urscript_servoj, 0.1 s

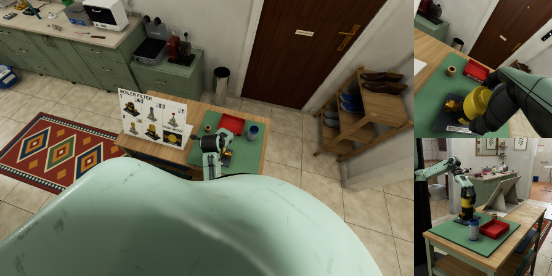R joints -44 -7 121 -21 -83 34, 426 251 1018, 0 0 -100, 99 12 0, 85, tips 20 4 149, 31 108 150, 8 108 150, -13 48 79. Torso joints 837. Camera 80 43 1800, 37 32 -87, 65 -76 0
servoj([-0.7651, -0.1281, 2.1154, -0.3730, -1.4495, 0.5887])
rq_move(68)
set_thumb([0.020, 0.004, 0.149])
set_index([0.031, 0.108, 0.150])
set_middle([0.008, 0.108, 0.150])
set_ring([-0.013, 0.048, 0.079])
set_torso([0.837])

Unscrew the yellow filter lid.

servoj([-0.8480, -0.0705, 2.0608, -0.5333, -1.6058, 0.8813])
rq_move(74)
set_thumb([0.020, 0.007, 0.149])
set_index([0.031, 0.107, 0.150])
set_middle([0.008, 0.106, 0.150])
